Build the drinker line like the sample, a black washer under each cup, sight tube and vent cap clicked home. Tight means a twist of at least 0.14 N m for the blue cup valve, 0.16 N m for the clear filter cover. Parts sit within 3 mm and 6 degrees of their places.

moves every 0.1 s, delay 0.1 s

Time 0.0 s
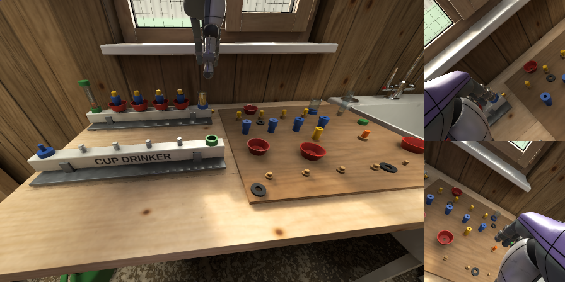C535 R589495284500600500505500600096t515488623i521606624m504606625r487607622e614490206 L500510329500600500495500400096t515512623i521394624m504394625r487393622e432495287 E503535

hold
R500498500 L500498500
R500494499e500495499 L500494499e503501503
R500489498e501489498 L500488498e505499504
R500484499e501483497 L500483499e505494503
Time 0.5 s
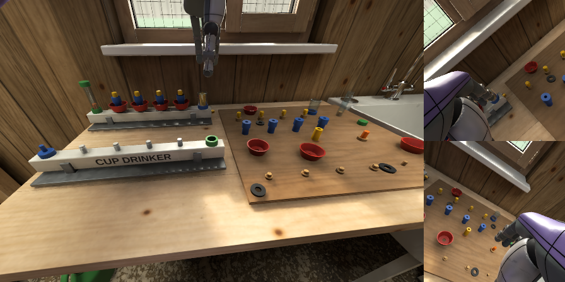C535 R589494284500600500505500600096t515488623i521606624m504606625r487607622e614491206 L500509329500600500495500400096t515512623i521394624m504394625r487393622e433497288 E503535

R500480500e500479497 L500480500501500500500e505489501
R500476500501500500500e498475497 L500476500e506486500
R500473500e496473497 L500473500e508484499
R500475500e497475498 L500475500e507484499
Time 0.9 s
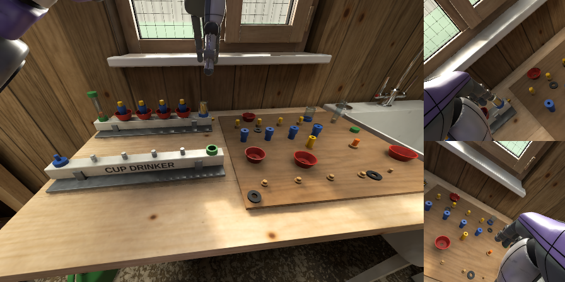C535 R589494287500600501505499600096t515488623i521606624m504606625r487607622e614491207 L500509331500600501495501400096t515512623i521394624m504394625r487393622e435501292 E503535

R500479500e498477498 L500479500e504484499
R500480500e499478498 L500480500e504484498
R500481500e499479498 L500481500e503484499
R500480500e499478498 L500481500e503484499
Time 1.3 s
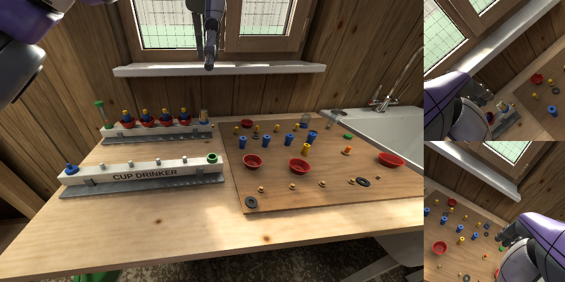C535 R589493289500600501505499600096t515488623i521606624m504606625r487607622e613489209 L500508333500600501495501400096t515512623i521394624m504394625r487393622e438503293 E503535

R500478500e498477498 L500478500e504482498
R500480500e498478499 L500480500e504484498
R500481500e499480499 L500481500e503485499
R500480500e499479499 L500481501e504484499
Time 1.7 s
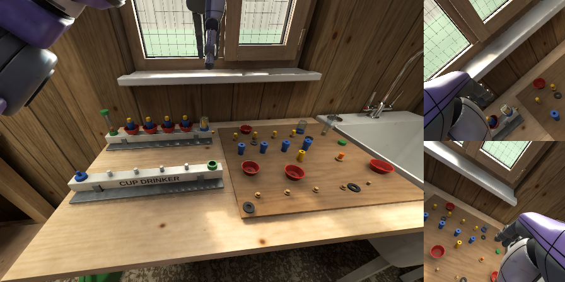C535 R589493291500600501505499600096t515488623i521606624m504606625r487607622e612488210 L500508335500600501495501400096t515512623i521394624m504394625r487393622e439505295 E503535

R500479500e498478499 L500479501e504482498
R500481500e498479498 L500480500e504484499
R500481500e499479499 L500481499e504484499
R500478500e498477499 L500479500e504482498
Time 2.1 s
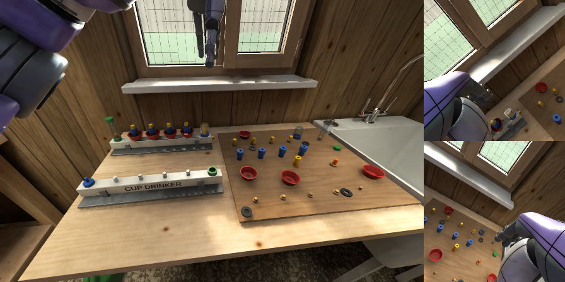C535 R589493293500600501505499600096t515488623i521606624m504606625r487607622e611488211 L500507337500600501495501400096t515512623i521394624m504394625r487393622e441506296 E503535

R500480500e498478499 L500480500e504483498
R500480500e499479498 L500480500e504484498
R500480500e499478498 L500480500e504484499
R500480501e499477498 L500480500e505484498
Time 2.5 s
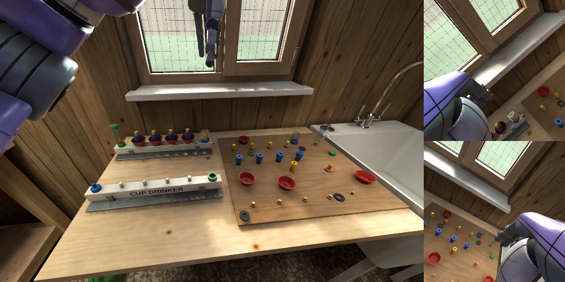C535 R589492295500600501505499600096t515488623i521606624m504606625r487607622e611487213 L500507339500600501495501400096t515512623i521394624m504394625r487393622e443508297 E503535

R500482501e500478498 L500483501e504486499
R500487501e501481498 L500488501e503489499
R500492501499500500500e501487499 L501492501e502493499
R500497501e500494501 L501498501499500500500
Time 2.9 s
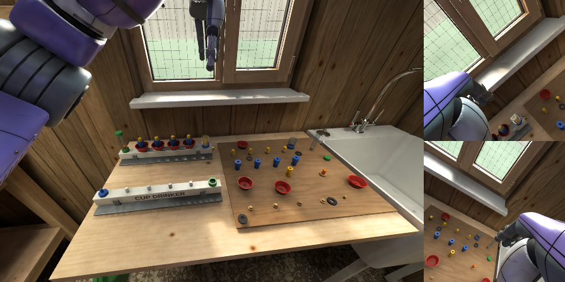C535 R590495298500600500505500600096t515488623i521606624m504606625r487607622e611487214 L500510342500600501495501400096t515512623i521394624m504394625r487393622e444511299 E503535

R500500501 L500501501
hold
hold
hold
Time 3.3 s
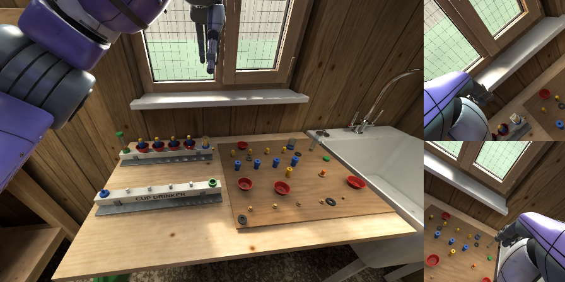C535 R590496298500600500505500600096t515488623i521606624m504606625r487607622e611486215 L500511343500600500495500400096t515512623i521394624m504394625r487393622e445511299 E503535

hold
B500499505
B501497516
B501494528
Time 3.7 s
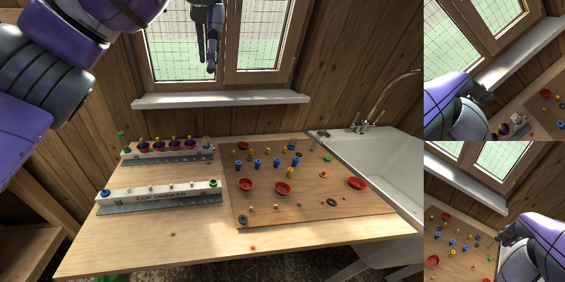C535 R590495298500600500505500600096t515488623i521606624m504606625r487607622e611486214 L500511343500600500495500400096t515512623i521394624m504394625r487393622e445511300 E503535

B501491540
B502489550
B503488560
B503486568
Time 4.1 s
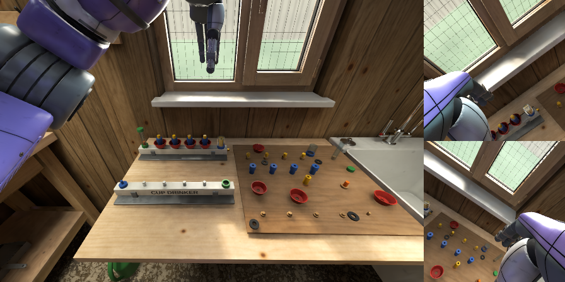C535 R590495298500600500505500600096t515488623i521606624m504606625r487607622e610486212 L500511343500600500495500400096t515512623i521394624m504394625r487393622e446511301 E503535

B503485572
B503484577
B503484579
B503484576
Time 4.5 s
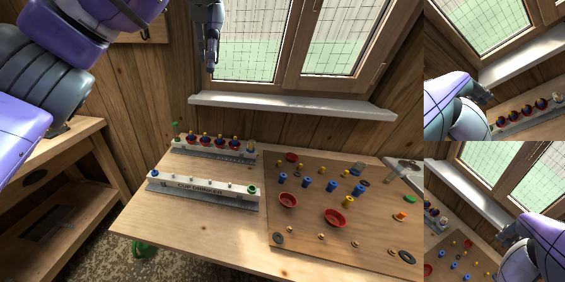C535 R590495298500600500505500600096t515488623i521606624m504606625r487607622e610486212 L500511343500600500495500400096t515512623i521394624m504394625r487393622e447511301 E503535

B504485574
B504486570
B503487563
R500500500 B502488554
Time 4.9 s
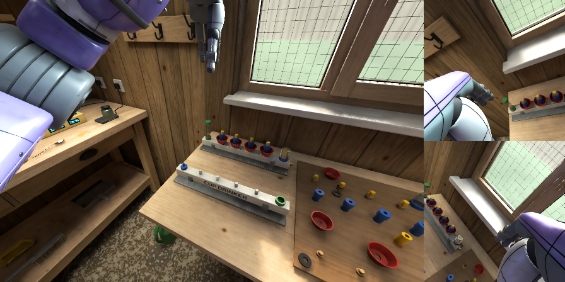C535 R590495298500600500505500600096t515488623i521606624m504606625r487607622e610486212 L500511343500600500495500400096t515512623i521394624m504394625r487393622e446511300 E503535

L500499499 B501491545
B501493535
B501495523
B501498511
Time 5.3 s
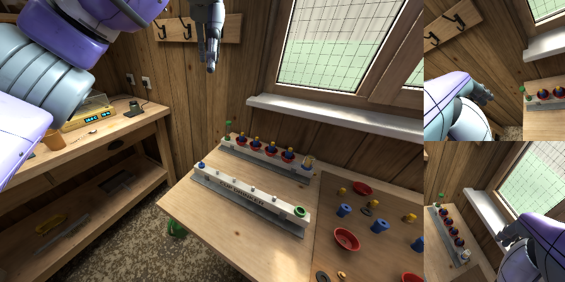C535 R590495298500600500505500600096t515488623i521606624m504606625r487607622e611486214 L500511343500600500495500400096t515512623i521394624m504394625r487393622e445511300 E503535

hold
hold
hold
hold
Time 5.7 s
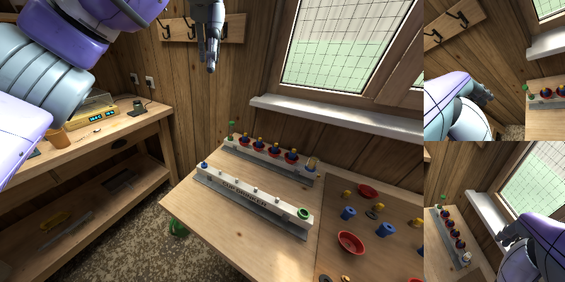C535 R590495298500600500505500600096t515488623i521606624m504606625r487607622e611486215 L500511343500600500495500400096t515512623i521394624m504394625r487393622e445511299 E503535

hold
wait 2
E495501
E474505
E442511
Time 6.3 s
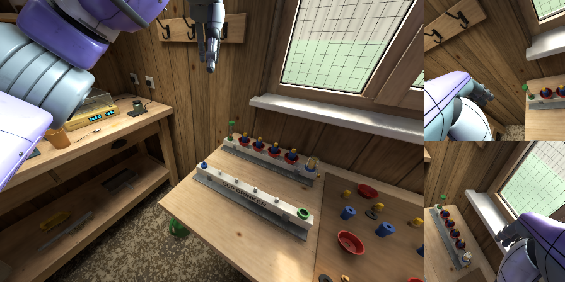C535 R589495299500600500504500600096t515488623i521606624m504606625r487607622e611486215 L500510343500600500495500400096t515512623i521394624m504394625r487393622e445511299 E503535

E408518
E383523
E373525
E380524
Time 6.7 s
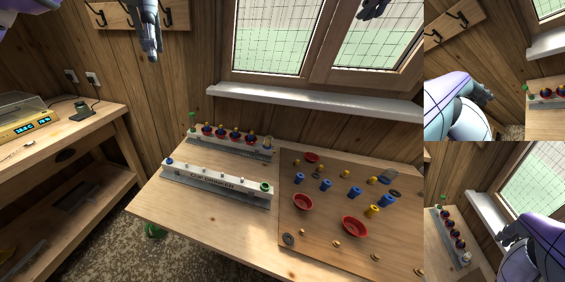C539 R562494324500600500472500596096t515488623i521606624m504606625r487607622e609485252 L463509337500600500527500404096t515512623i521394624m504394625r487393622e425510278 E484539

E402519
E437512
hold
hold
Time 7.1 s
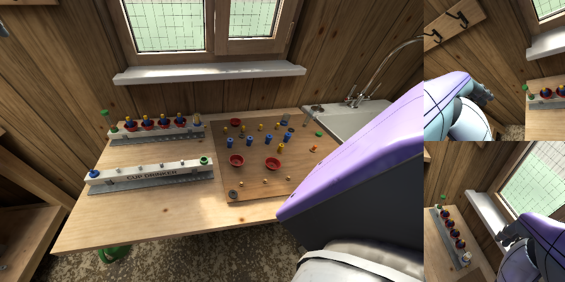C544 R514492342500600500433500575096t515488623i521606624m504606625r487607622e588483298 L420507311500600500566500425096t515512623i521394624m504394625r487393622e410508242 E459544

hold
hold
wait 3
R499500500
R497501498498499502500
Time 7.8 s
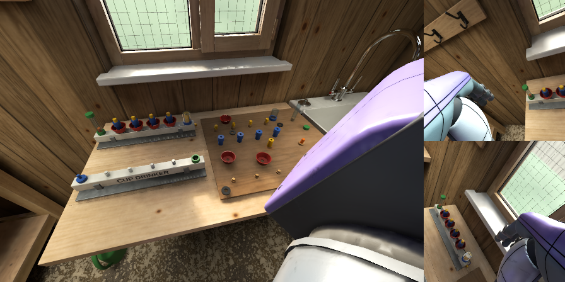C544 R510492343500600500430500572096t515488623i521606624m504606625r487607622e585483301 L416507308500600500569500428096t515512623i521394624m504394625r487393622e410507238 E456544

R493503496496499505500e502502500
R489504494494499508500e503502499
R485503491492498511500e504503499
R482503488490498513500e504505500
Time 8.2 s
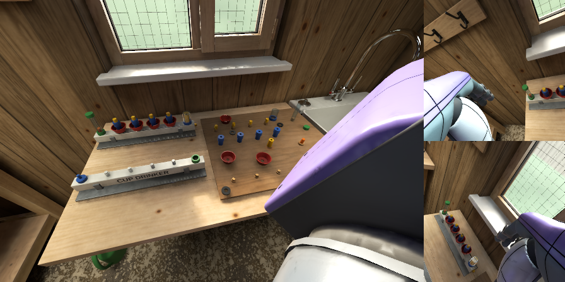C544 R506493341493600494430499571096t515488623i521606624m504606625r487607622e586483301 L416507308500600500569500428096t515512623i521394624m504394625r487393622e410507238 E456544

R479502486487498516500e505506500
R477499485484499519500e506507500
R476496483480500522500e506507501
R475491483477501524500e507509501
